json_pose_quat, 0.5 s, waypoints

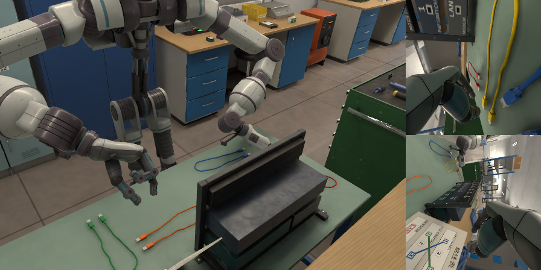R 671 -401 1125, 77 3 -64, 0 100 5, 13, tips 22 35 153, 23 81 155, 9 54 93. L 472 373 804, 3 81 -58, -100 0 -5, 13, tips 22 -35 153, 23 -81 155, 8 -55 93. Base. Camera 1205 -675 1710, -63 54 -57, 63 78 4
{"right": {"position": [0.671, -0.401, 1.125], "rotation": [0.422, 0.010, 0.906, 0.022], "gripper": 0.013, "thumb": [0.022, 0.035, 0.153], "index": [0.023, 0.081, 0.155], "middle": [0.009, 0.054, 0.093]}, "left": {"position": [0.472, 0.373, 0.804], "rotation": [0.338, -0.636, 0.621, 0.308], "gripper": 0.013, "thumb": [0.022, -0.035, 0.153], "index": [0.023, -0.081, 0.155], "middle": [0.008, -0.055, 0.093]}, "base": [0.000, 0.000, 0.000]}

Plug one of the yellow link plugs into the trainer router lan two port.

{"right": {"rotation": [0.421, 0.010, 0.907, 0.021], "gripper": 0.012, "thumb": [0.022, 0.034, 0.153]}, "left": {"position": [0.474, 0.372, 0.768], "rotation": [0.338, -0.634, 0.625, 0.305], "thumb": [0.021, -0.035, 0.153], "index": [0.023, -0.082, 0.155]}}
